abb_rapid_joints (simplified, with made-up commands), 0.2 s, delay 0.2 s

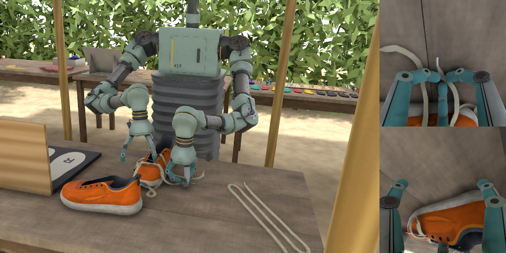R joints 42 26 -57 113 93 -125 -2, 430 -83 32, 10 13 -99, -39 92 8, 142, tips 0 -82 146, 71 41 147, -71 41 146. L joints 46 14 -50 80 87 -127 -60, 523 97 -8, 0 -1 -100, 87 49 -1, 12, tips 0 15 133, 12 -7 132, -12 -7 132. Torso joints 397. Base. Camera 1478 313 535, -93 -19 -32, -22 97 5
T_ROB_R: MoveAbsJ [41.7,25.8,-57.5,112.8,92.7,-125.0,-2.3], v10, fine, tool0;
T_ROB_R: g_MoveTo 142.1;
T_ROB_R: Set_thumb [0.0,-81.8,146.3];
T_ROB_R: Set_index [70.7,41.4,146.7];
T_ROB_R: Set_middle [-71.0,41.1,146.4];
T_ROB_L: MoveAbsJ [45.6,13.6,-50.1,79.9,87.4,-127.2,-60.3], v10, fine, tool0;
T_ROB_L: g_MoveTo 12.4;
T_ROB_L: Set_thumb [0.0,14.6,132.6];
T_ROB_L: Set_index [12.0,-6.8,132.4];
T_ROB_L: Set_middle [-12.4,-7.1,132.2];
Set_torso [397.2];
Set_base [0.0,0.0,0.0];

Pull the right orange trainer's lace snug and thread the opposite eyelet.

T_ROB_R: MoveAbsJ [41.8,25.6,-57.7,112.3,92.9,-125.3,-1.9], v10, fine, tool0;
T_ROB_R: Set_thumb [0.0,-82.4,146.4];
T_ROB_R: Set_index [70.6,41.4,146.7];
T_ROB_R: Set_middle [-70.0,37.1,148.4];
T_ROB_L: MoveAbsJ [45.6,13.6,-50.1,79.8,87.4,-127.2,-60.3], v10, fine, tool0;
T_ROB_L: g_MoveTo 0.0;
T_ROB_L: Set_thumb [0.0,5.8,132.6];
T_ROB_L: Set_index [5.2,-3.3,132.4];
T_ROB_L: Set_middle [-5.7,-3.6,132.2];
Set_base [-0.2,0.0,0.0];
